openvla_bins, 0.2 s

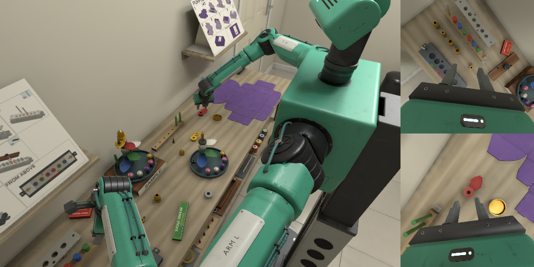R 9 -159 1489, -12 40 91, 96 -18 20, 37. L -305 293 748, -42 72 55, -19 -67 72, 51. Base. Camera 975, 0 -74 -67

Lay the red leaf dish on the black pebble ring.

129 128 140 114 117 111 109 128 128 128 128 128 128 118 128 128 128
